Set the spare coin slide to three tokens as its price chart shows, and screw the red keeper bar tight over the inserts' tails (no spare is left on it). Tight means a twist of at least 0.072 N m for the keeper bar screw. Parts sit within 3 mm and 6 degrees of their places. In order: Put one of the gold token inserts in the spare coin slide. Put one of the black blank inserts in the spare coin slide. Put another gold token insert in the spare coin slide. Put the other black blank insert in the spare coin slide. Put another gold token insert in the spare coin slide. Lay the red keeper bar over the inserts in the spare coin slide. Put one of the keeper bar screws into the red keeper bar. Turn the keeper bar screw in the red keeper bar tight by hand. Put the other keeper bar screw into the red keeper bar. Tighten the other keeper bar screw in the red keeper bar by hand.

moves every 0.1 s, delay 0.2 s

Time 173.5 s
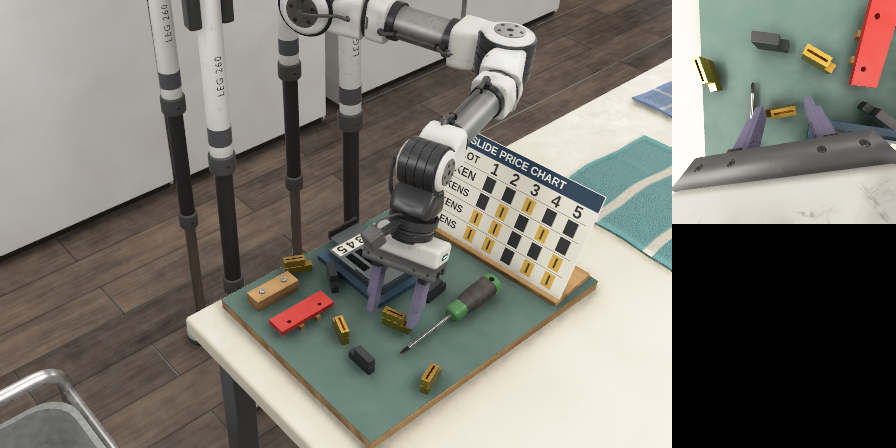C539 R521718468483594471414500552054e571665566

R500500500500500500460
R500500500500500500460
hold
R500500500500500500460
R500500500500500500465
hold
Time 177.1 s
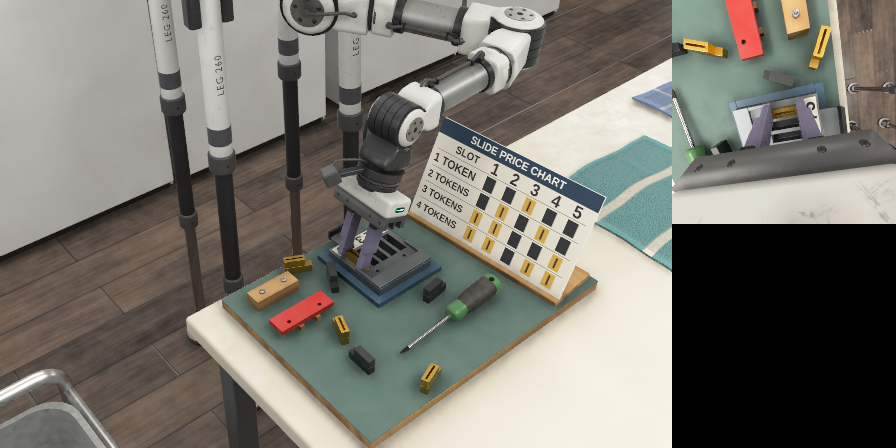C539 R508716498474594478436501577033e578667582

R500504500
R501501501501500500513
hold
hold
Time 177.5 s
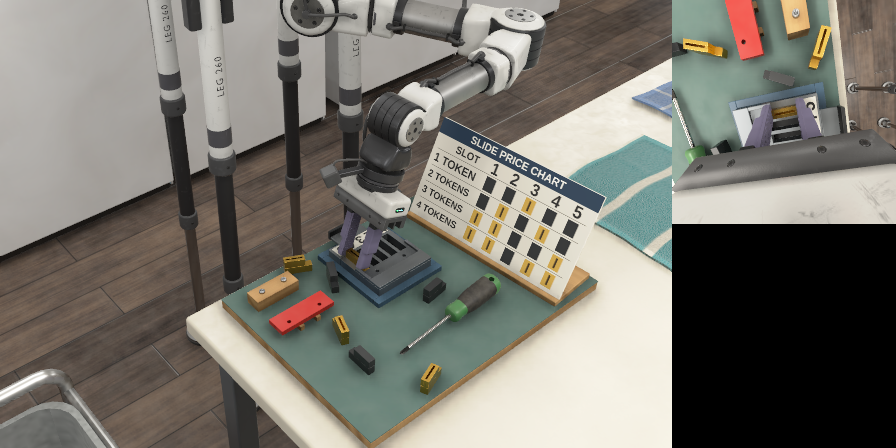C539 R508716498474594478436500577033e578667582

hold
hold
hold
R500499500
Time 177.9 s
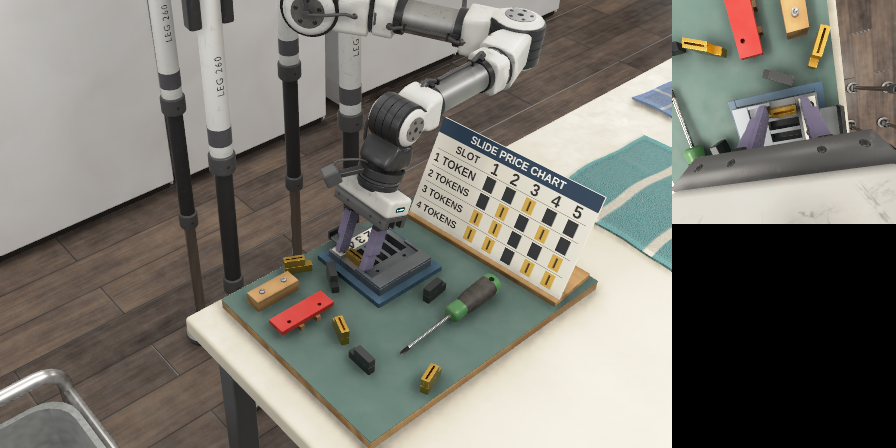C539 R508716498474594479436500577046e578667582

R500490500500501499500
R498482498501503498496
R492481495503512491500
R487486492506522484500e481467456
R483492490508529481500e473466448
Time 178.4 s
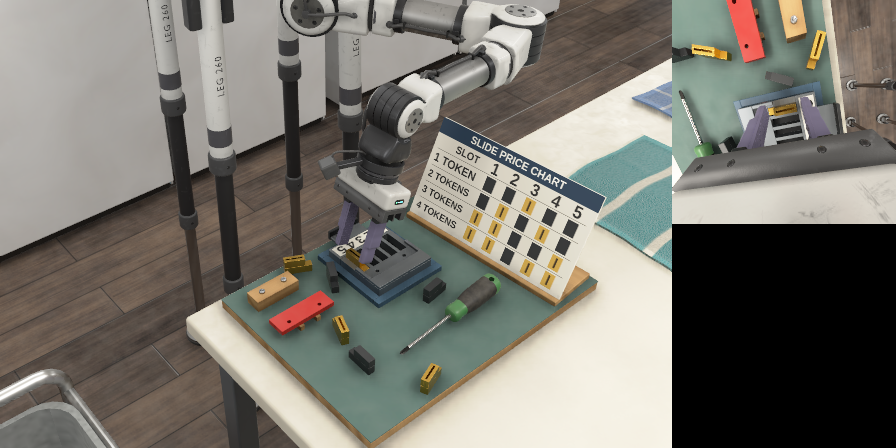C539 R508711498476595481439501579046e578664581

R483498489509530482500e469473450
R488506492507521488500
R494512496505511494500
R498509499502504497500
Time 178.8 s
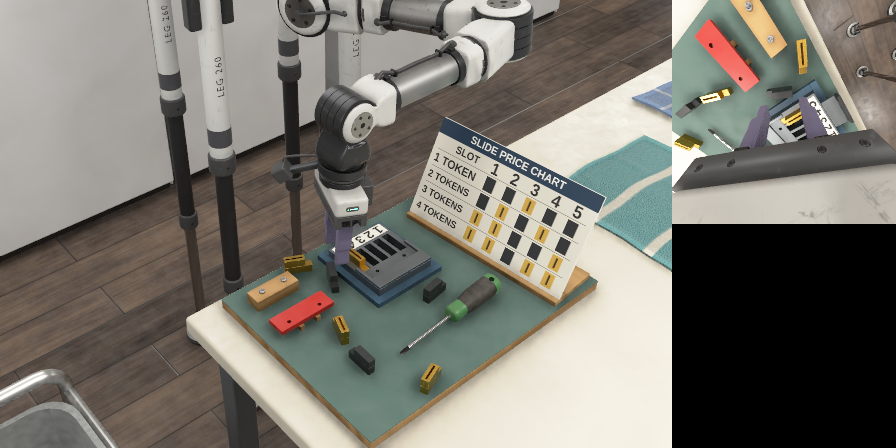C539 R501709493497600497476502597042e568652561

R499504500
hold
hold
R500507500500499501500e502501501
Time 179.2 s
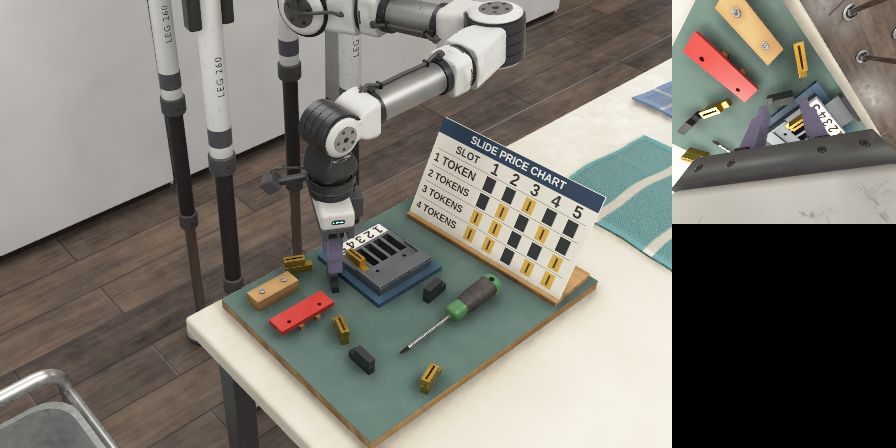C539 R500712493501600500482500598042e564651556

R500514500499498501500
R500516500
R499515500
R499508500
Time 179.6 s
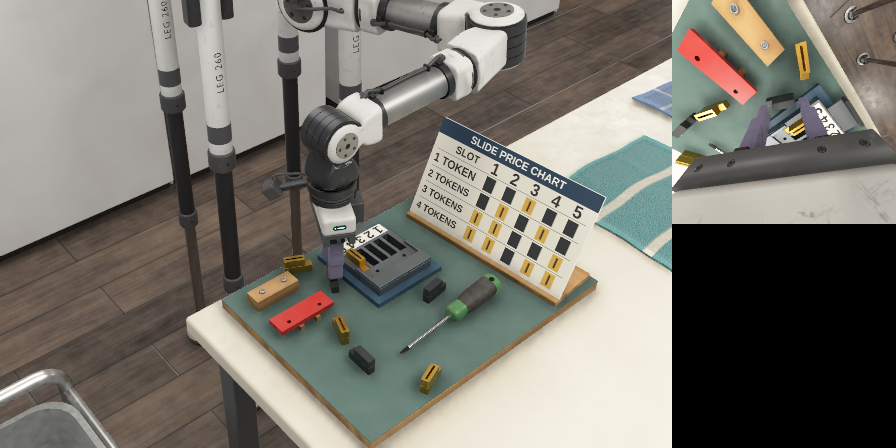C539 R500716493500600500480500598042e565652556

hold
hold
R501500500500500500460
R501500500500500500460
R500500500500500500460
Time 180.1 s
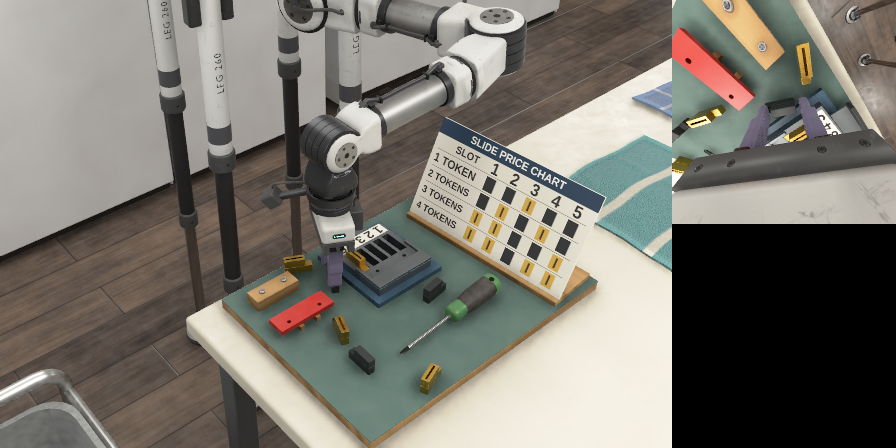C539 R500718493500600499480501598042e565655556

hold
R500500500500500500461
hold
hold
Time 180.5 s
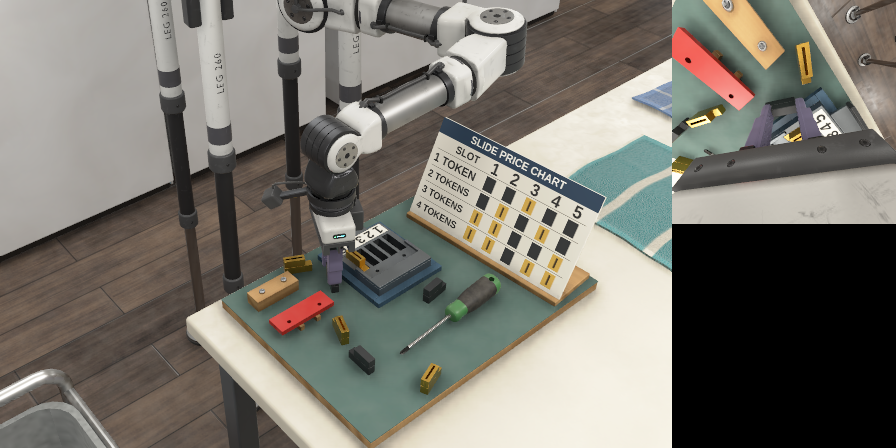C539 R500718493500600499480501598032e565655556

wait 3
R500492500
R501482501500499500500
R506473505500495500500e504483508
R514470510501488500500
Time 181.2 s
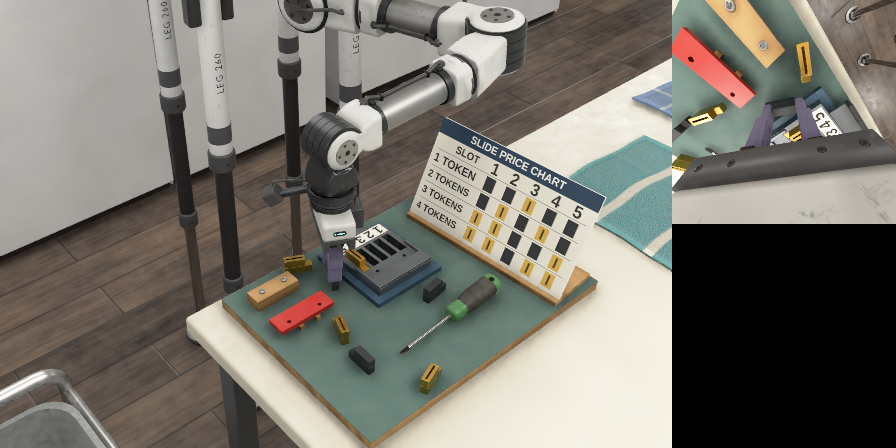C539 R500716493500600499480501598032e565654556

R526477518501479500500
R534489523500472500500
R532501523500473500500e519496535
R525509518501479500500e513498526
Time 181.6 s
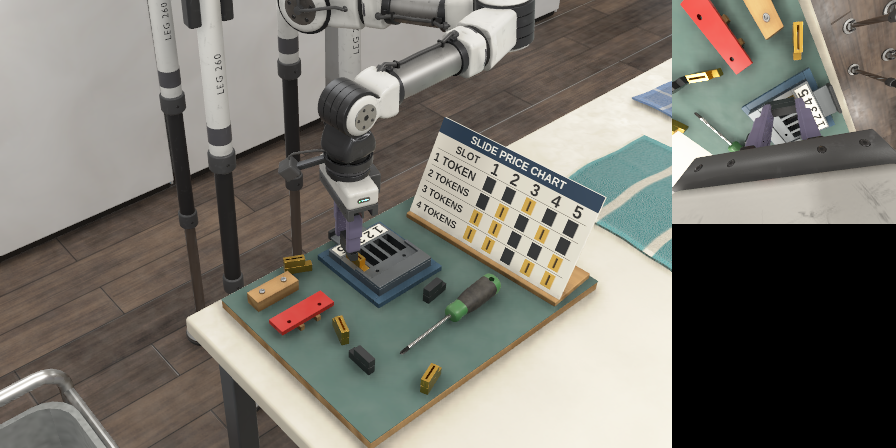C539 R508706498500600500458500591032e569648562

R513514510501489500500
R505515503
R500510500
R499503500500500500500
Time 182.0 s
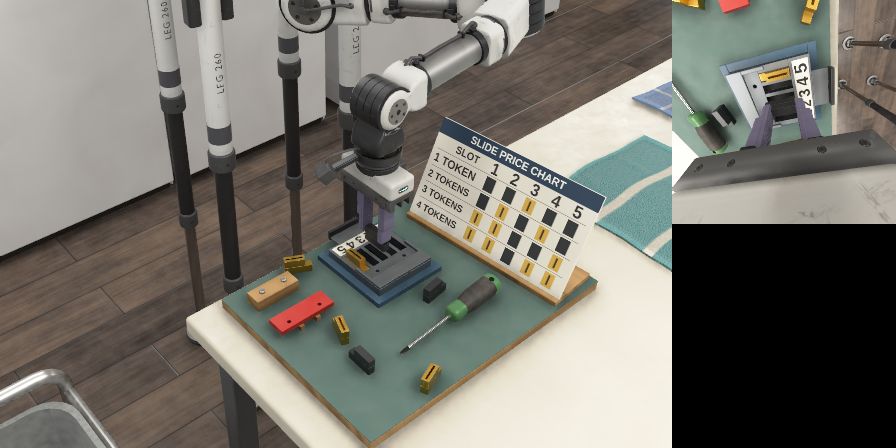C539 R517710505500600500437500577032e575648574

hold
R500500500
hold
R500503500500500499500
R500506500
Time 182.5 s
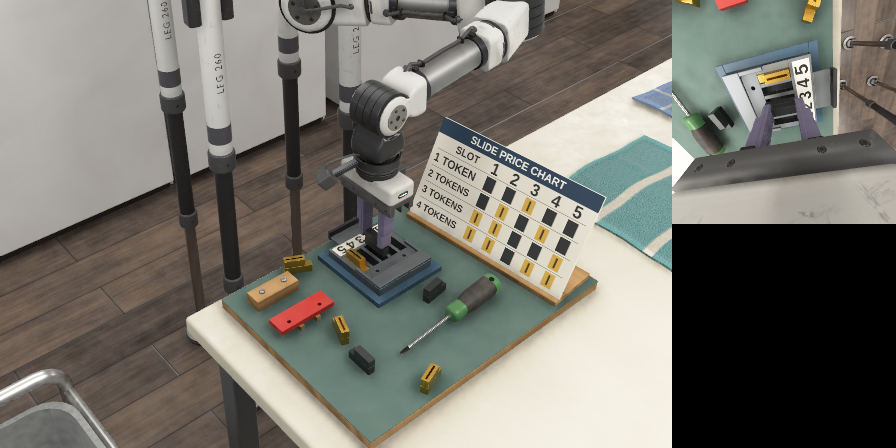C539 R517711505500600500436500577032e575649574

R500509500
R500511500
R500513501
R500515501
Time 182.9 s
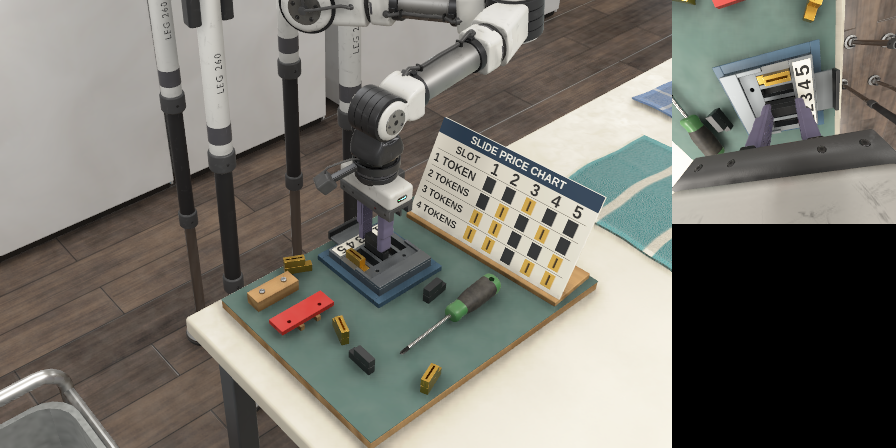C539 R517714505501600500436501577032e575650573

R500517501
R500517500
R500517500
hold
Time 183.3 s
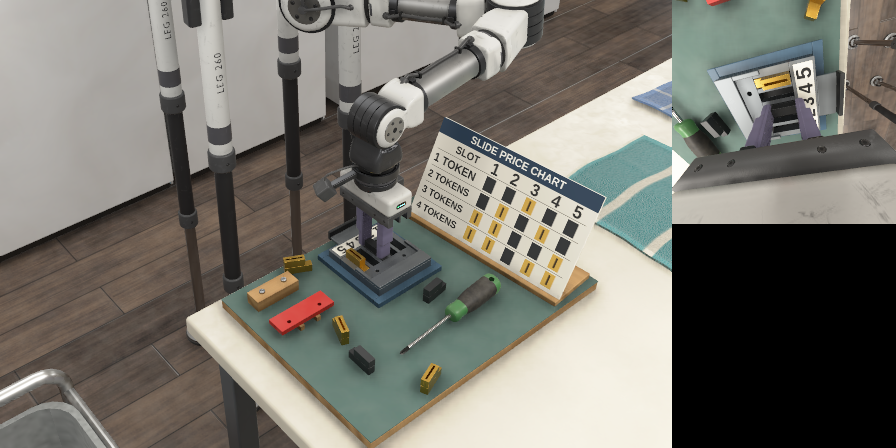C539 R517717505501600499437501577032e575652573

hold
hold
R500508500e500499500
R500502500501500500514
R500500500
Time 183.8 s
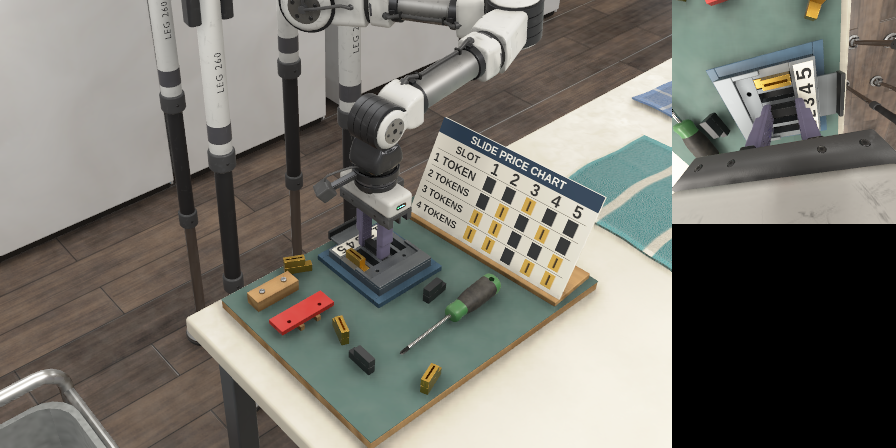C539 R517717505501600500436501577032e575652573

hold
hold
R500499501
R500491500500499500500
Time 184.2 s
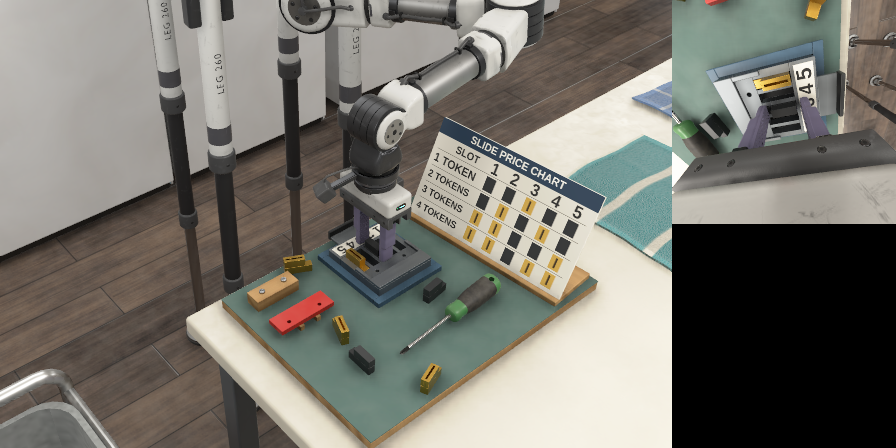C539 R516717505501600500437501577046e575651573

R497483499500496500507
R487481497499486500500
R475484495499475501500e490488484
R467491493500467501500e486488477
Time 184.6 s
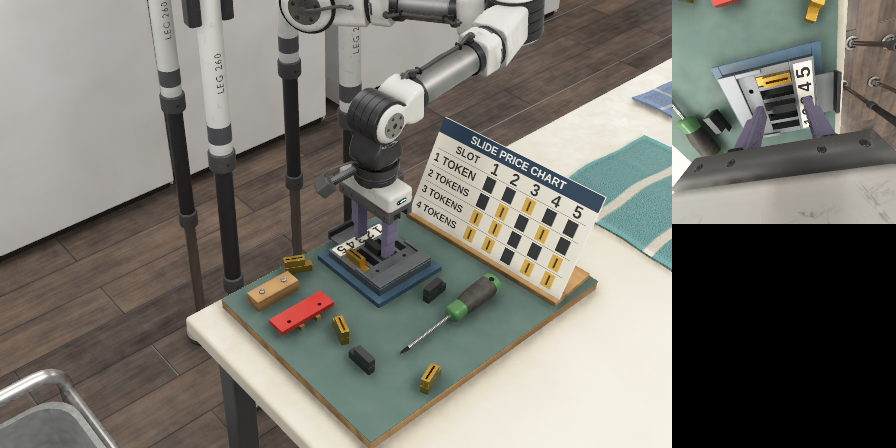C539 R516713505501600500435501576053e574650573

R464496492500463501500e483491473
R463498492500462501500e482493473
R463499492500462501500e481495473
R465500493500464501500e481496475
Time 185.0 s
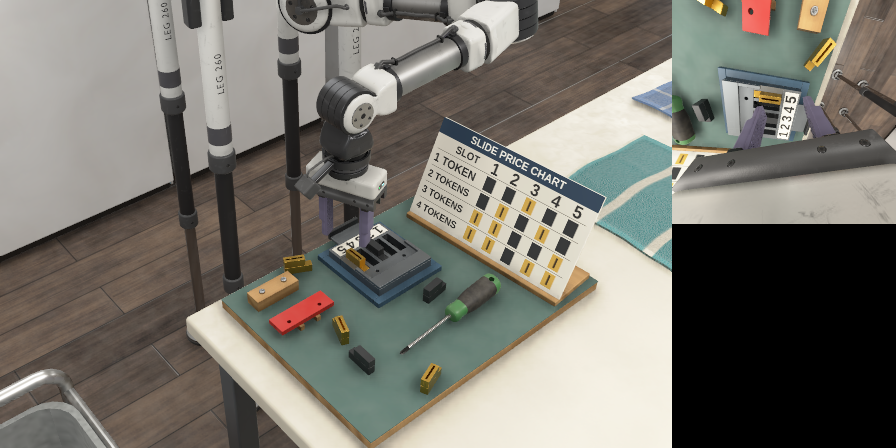C539 R503709502500600500408500540053e569645564

R469502493500468500500e482495478
R479507495500478500500
R488510498499488500500
R496508499499495501500
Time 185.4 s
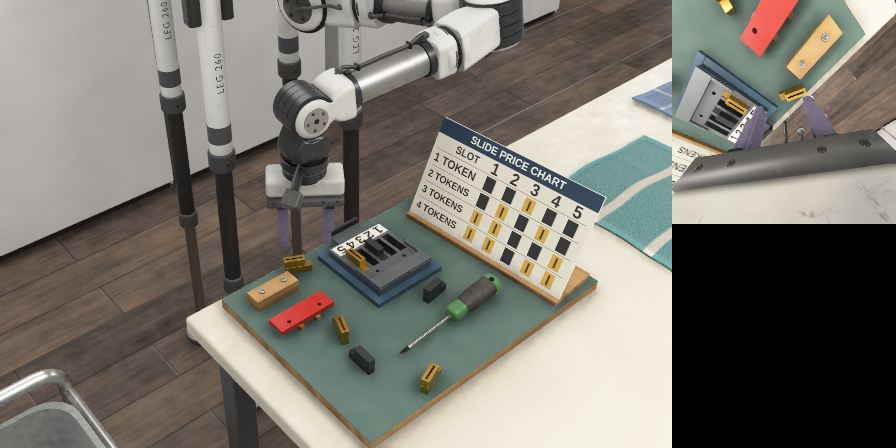C539 R489709499500600500401500489053e561643553

R499503500
hold
hold
R500507500
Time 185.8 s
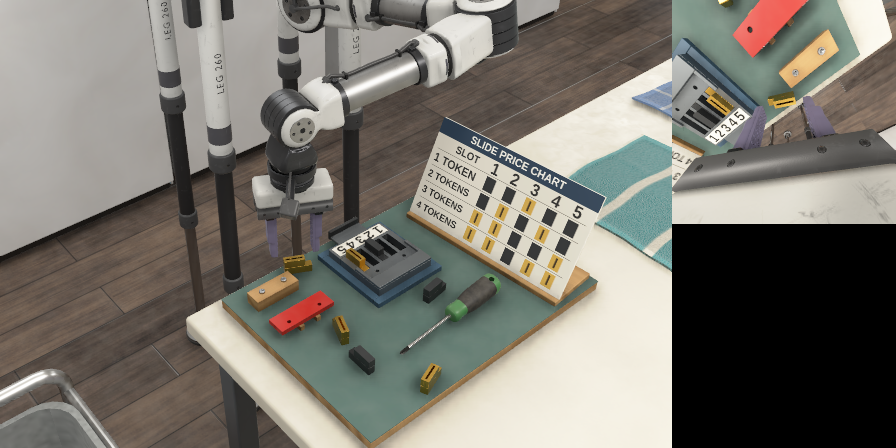C539 R486712498499600499402499478053e559644551

R499514500500499499500
R499516500
R500513500
R500508500
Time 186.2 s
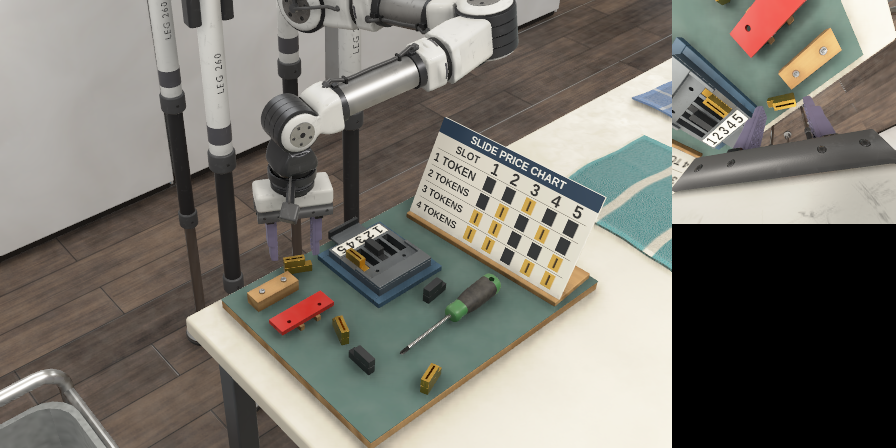C539 R486714498500600499402499478053e559646551

hold
hold
R500500500500500500460
R500500500500500500460
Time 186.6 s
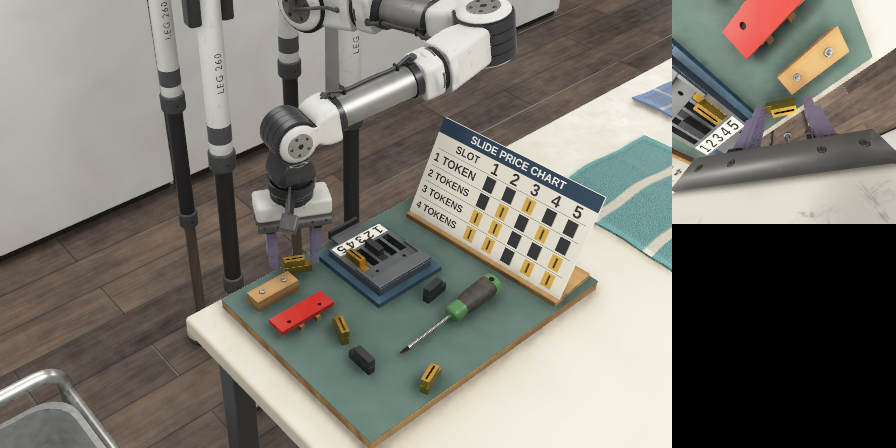C539 R485718498500600499403500478053e559648550

R500500500500500500460
R500500500500500500460
R500500500500500500467
hold
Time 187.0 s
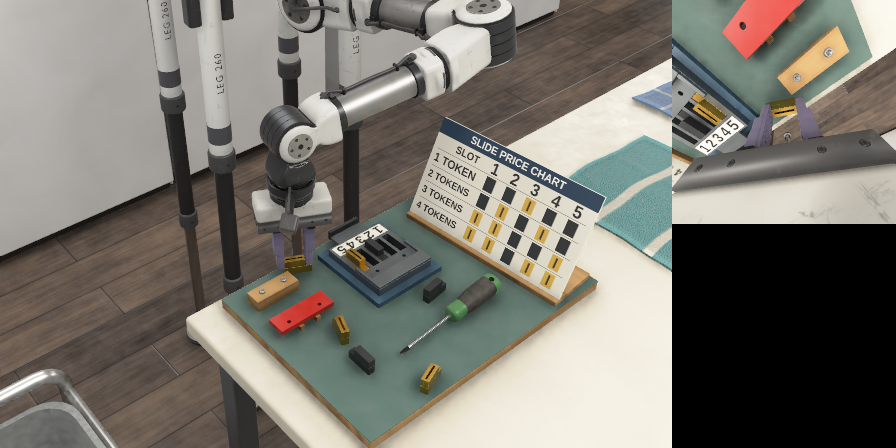C539 R485718498500600499403500478033e559648550

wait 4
R500488500e499491501
R502477501500502500500e502487505
R515471504499512500500e510487515
R530474508498524499500e520491527
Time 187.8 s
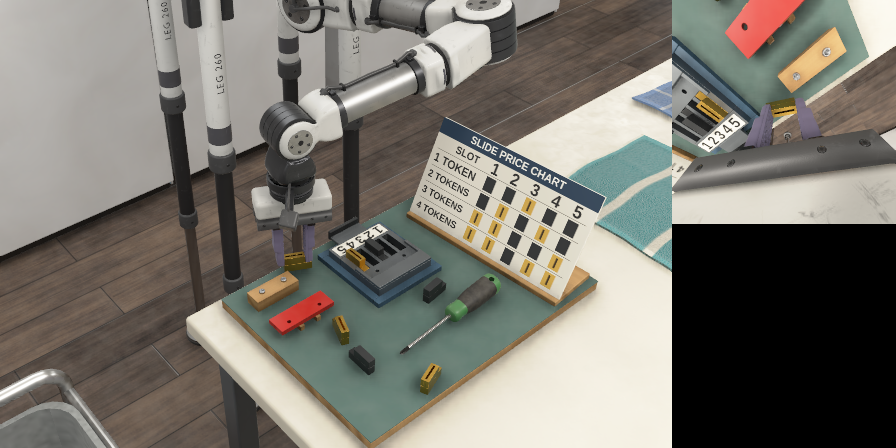C539 R485715498500600499402500478033e559646550

R542483512498534499500e527497537
R548492515498540498500e528502542
R550497516500543498500e526505543
R550498517502542498500e522508541
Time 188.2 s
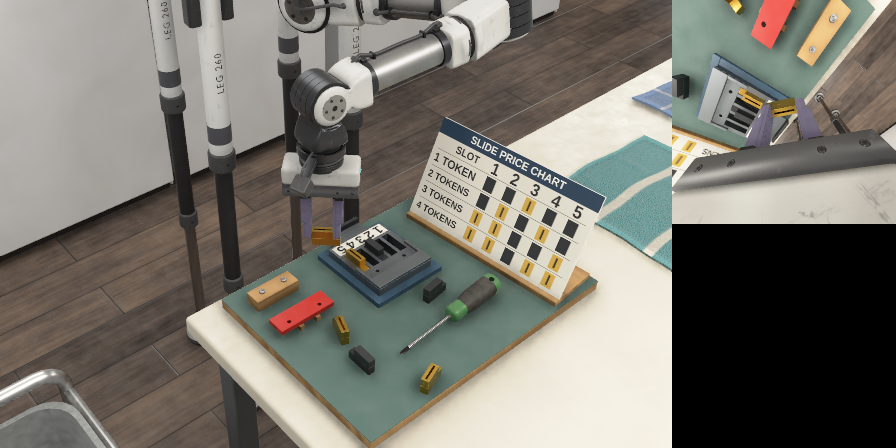C539 R499706502500600496401501516033e566643561

R546502516503539499500e518510537
R540507514504534499500e513510529
R524514508503521499500e507510515
R509517503501508500500e503510505
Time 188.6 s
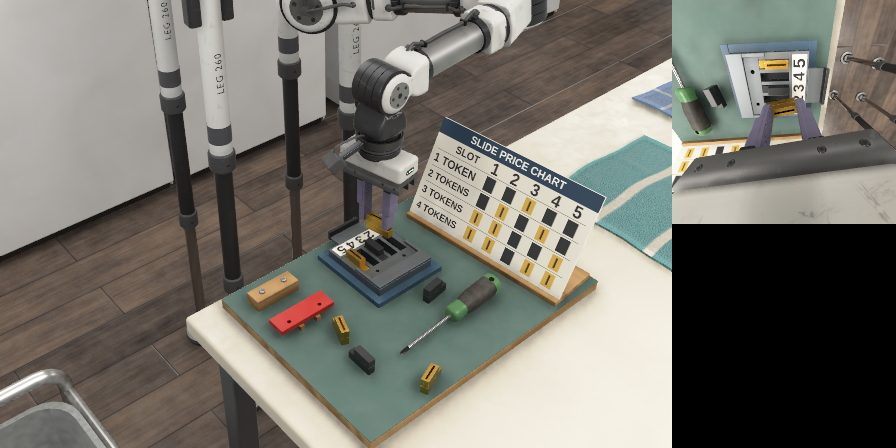C539 R519706509500600498427501568033e576646578

R501512500500502500500e500505499
hold
hold
hold
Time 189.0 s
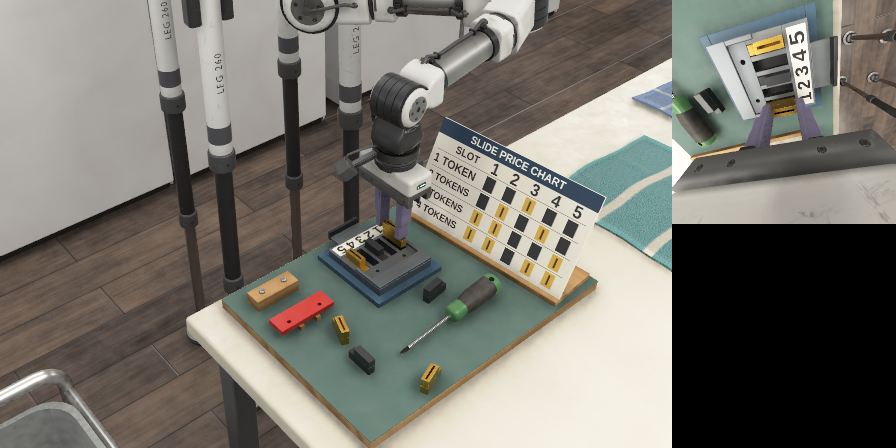C539 R524712510500600500437500577033e578650582

R499503500
R499506500499499501500
R499509500
R500511500499500500500
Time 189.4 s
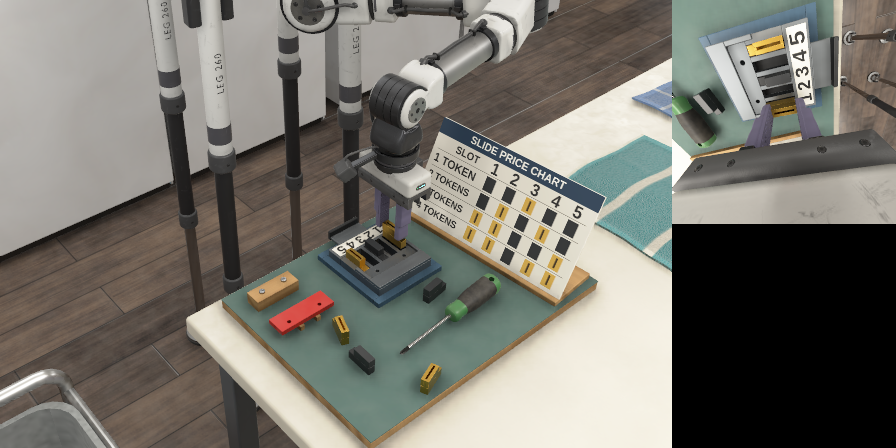C539 R523712510500600500436500577033e578650582

R499514500
R500517500
R500520500
R500521500
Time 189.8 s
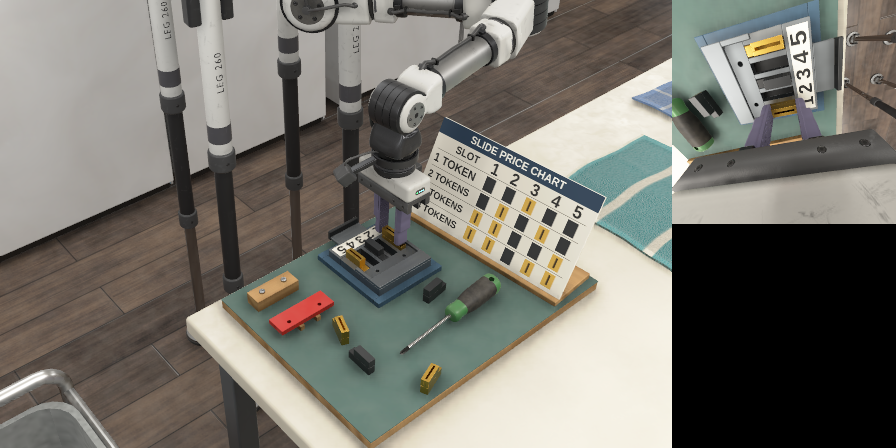C539 R523715510500600498436502577033e578652583

hold
R500515500
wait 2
R500508500
R500502500500500500513
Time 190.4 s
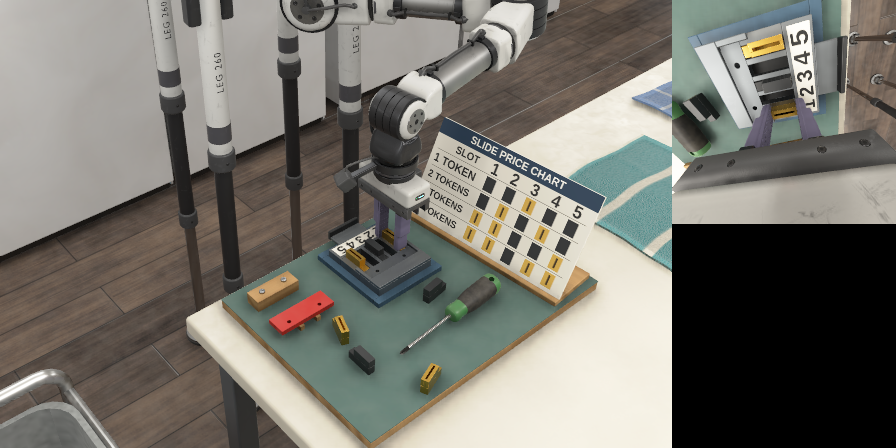C539 R523717510500600499436501577033e578653582

R500500500e500496501
hold
R499500501
R499499500
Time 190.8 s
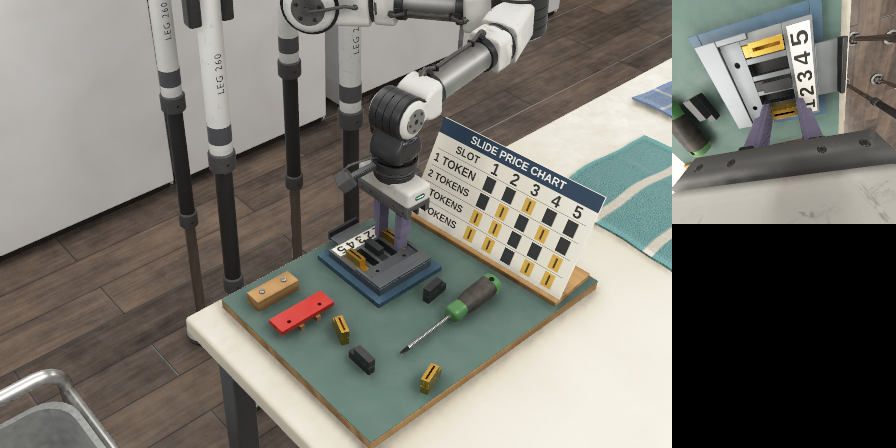C539 R524717510500600499436501577041e579653583

R501489499500498500500
R502480497500493500507
R506481489500479501500
R510487481500465501500e496490492
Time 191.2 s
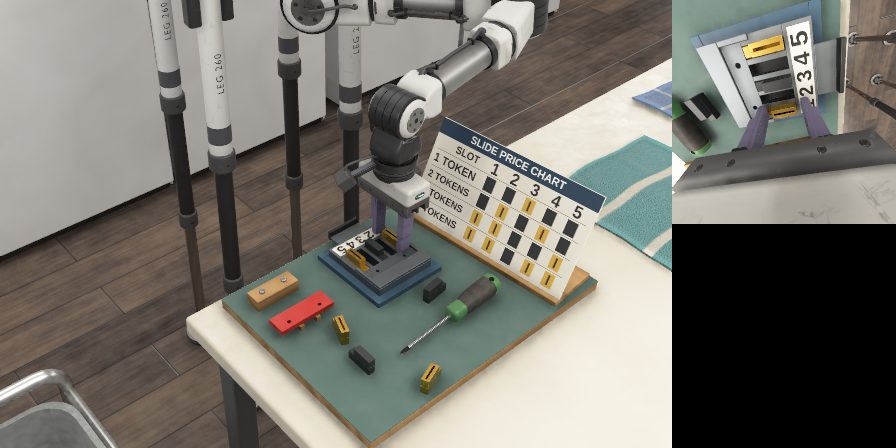C539 R523715510500600499435501576046e578652583

R513493477500458500500e495490489
R513497477500457500500e495492489
R513499477500457501500e495495489
R513499477500457501500
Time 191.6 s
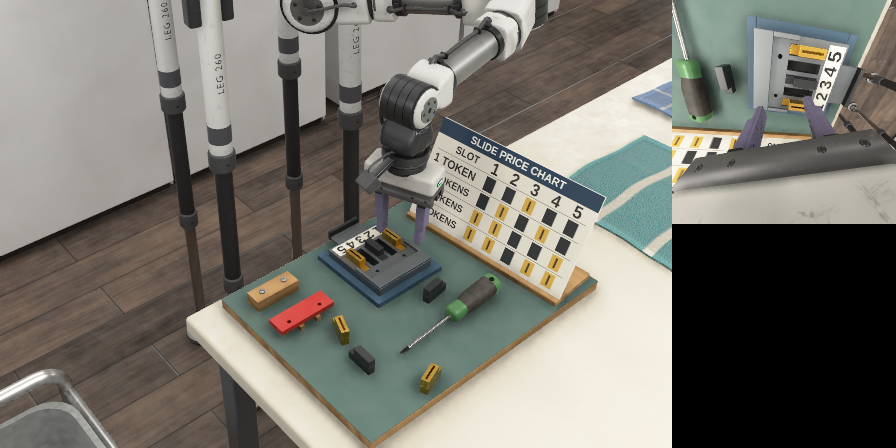C539 R527709504500600499409500542053e577648580

R513499477500457500500
R512499478500457500500e494497487
R512500478500457500500e493496486
R512501478500459500500e493497487
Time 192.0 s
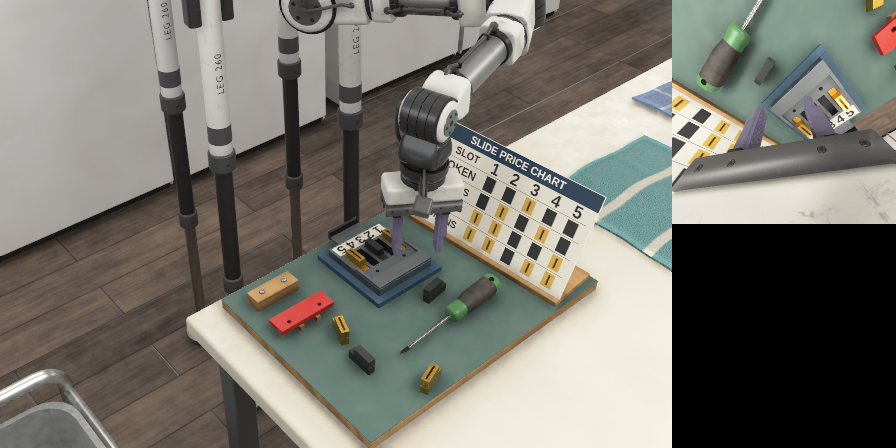C539 R532709494499600499402499479053e575646575

R509507484500470500500e495501490
R506511490499482500500
R502509496499491500500
hold
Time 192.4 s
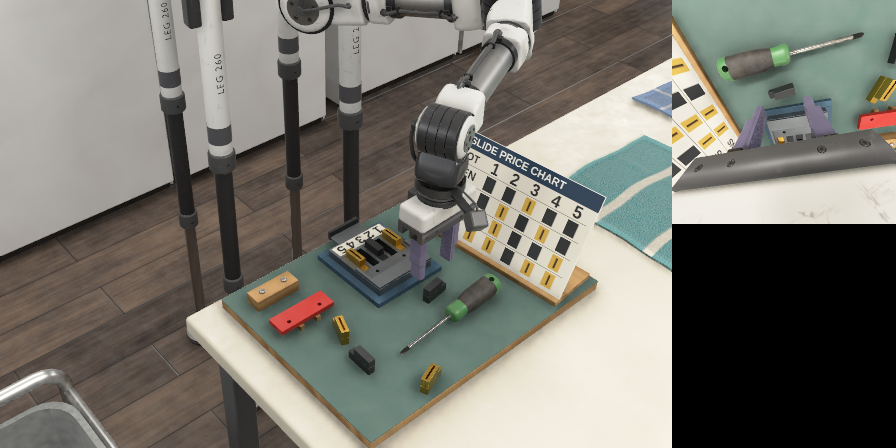C539 R537710485500600499428499430053e572646569

hold
hold
R501507499500503500500
R501515498500504500500
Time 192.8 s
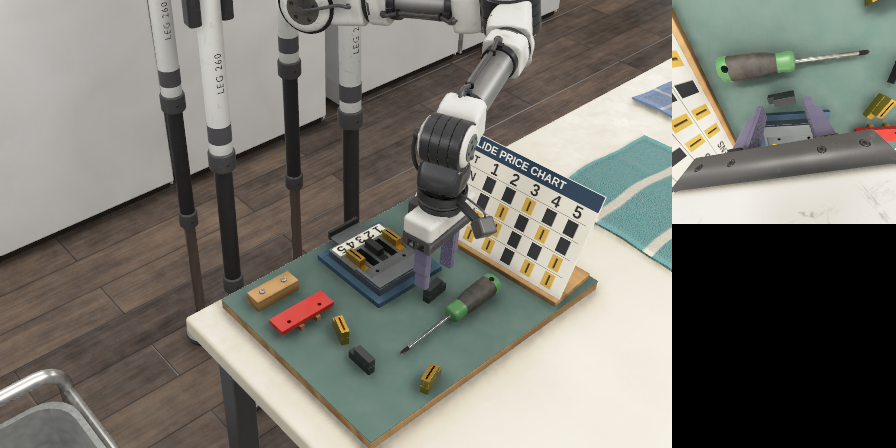C539 R538712484500600498434499425053e572647569

R500518498500503501500
R499515499
R500509500
R500503500
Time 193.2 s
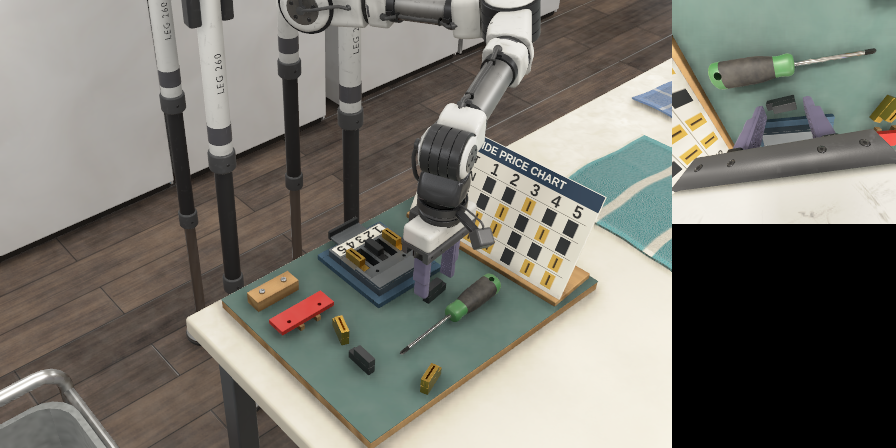C539 R538717483499600499431498427053e572650568

hold
R500500500500500499460
R500500500500500499460
R500500500500500500460
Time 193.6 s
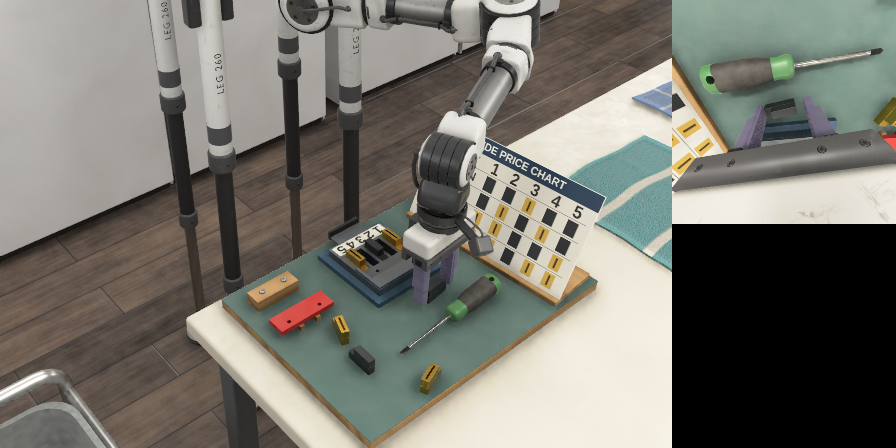C539 R538719483499600498431498428053e572651568

hold
R500500500500500500460
hold
hold
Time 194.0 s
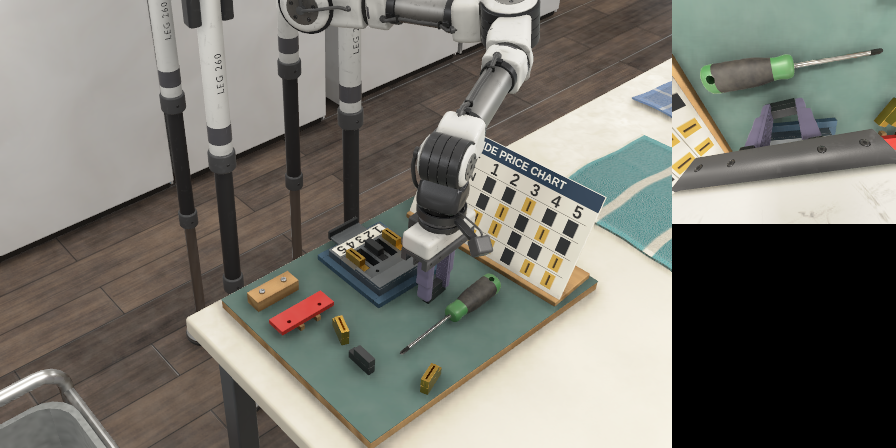C539 R538719483499600498431498428032e572651568

hold
R500490500e500492502
R499479501500502500500e499487501
R494472505500512500500e500485504
R488473509500524500500e500487504
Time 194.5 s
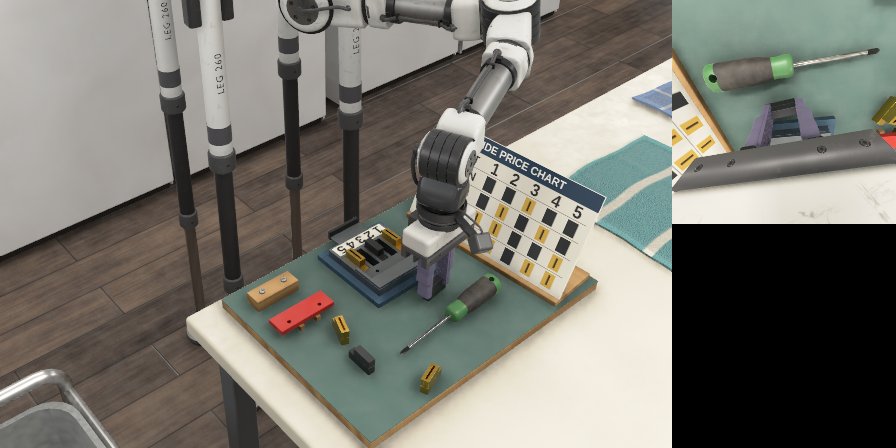C539 R538716483500600498431498428032e572650568

R483482512501533500500e501493504
R480492514501538500500e501500502
R479497515500540499500e502500504
R479498515500540499500e502500504
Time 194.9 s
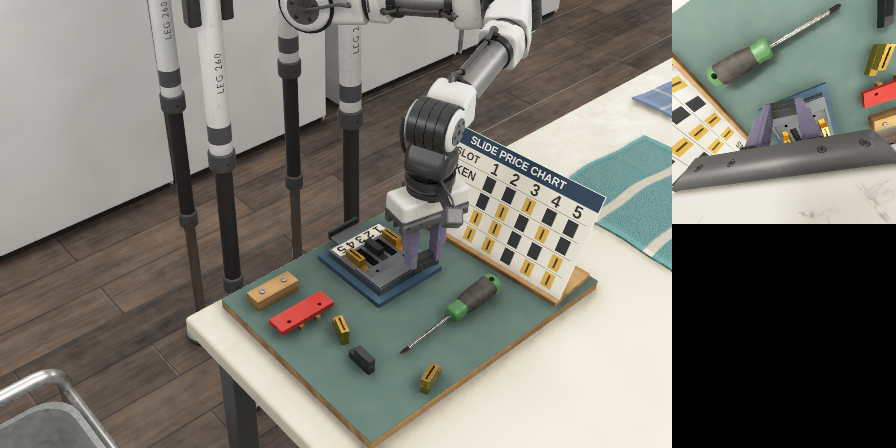C539 R532707488499600499409499458032e572645569

R479498515500541500500e501503501
R479498515501541500500e501502501
R479498515501540500500
R479498515500540499500
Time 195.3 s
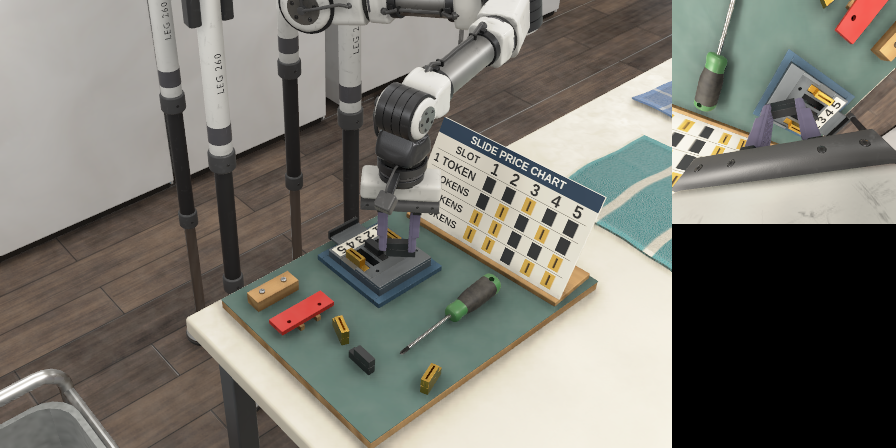C539 R523706494500600499402500517032e573645570

R480502515500539499500
R482508513500535500500e499505497
R489514508501521500500
R496517503500508500500
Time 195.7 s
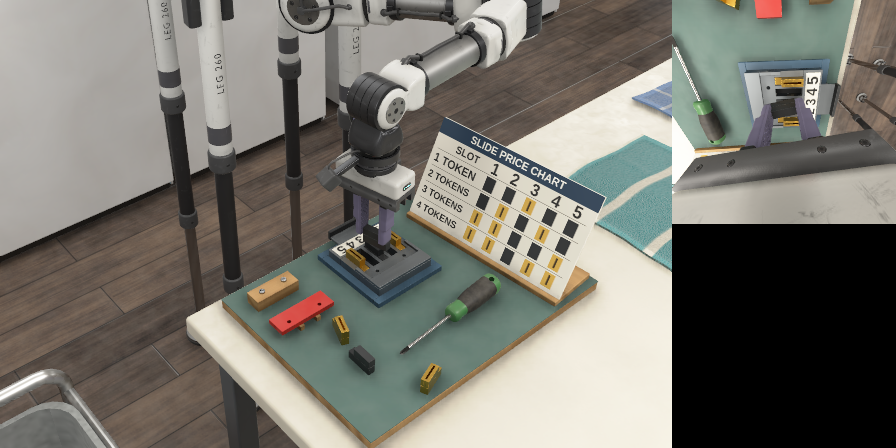C539 R515706500501600499427501568032e573647570

R499512501
hold
hold
R501503500
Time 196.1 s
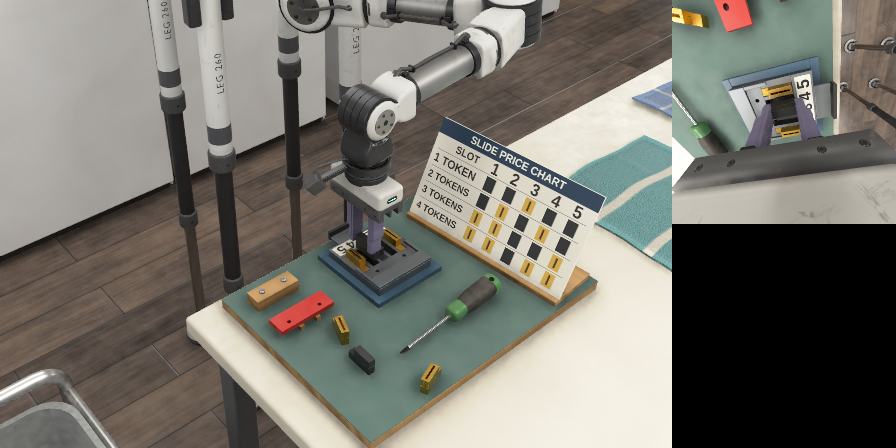C539 R513712502500600499437501577032e573650570

R501506500500500501500
R501509500
R500511500
R500513500
R500519500
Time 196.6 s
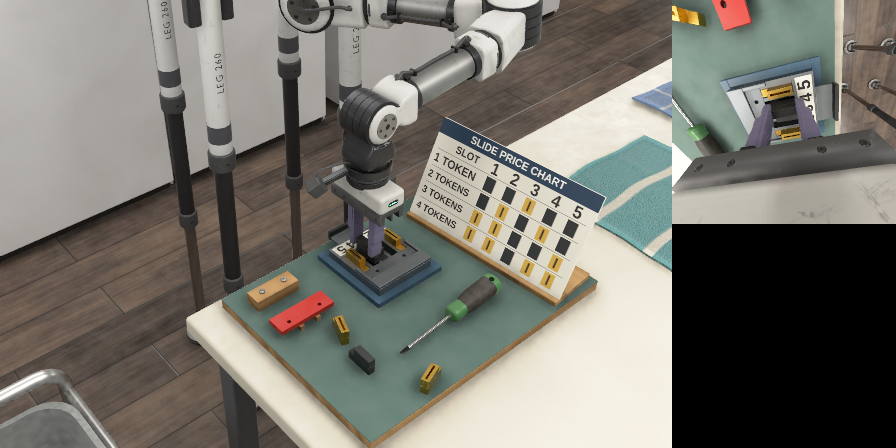C539 R513714502500600499437500577032e573652570

R500524500
R500527500
R500528501
R501503497
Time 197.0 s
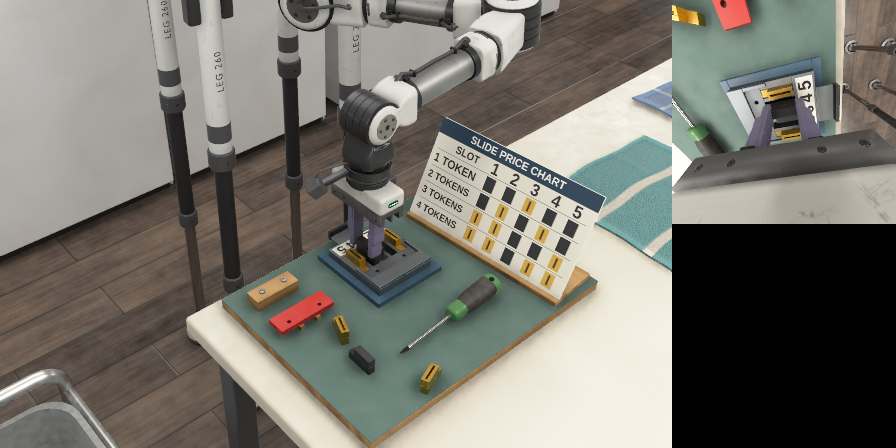C539 R513714502500600499437501577032e573652569

hold
hold
hold
hold
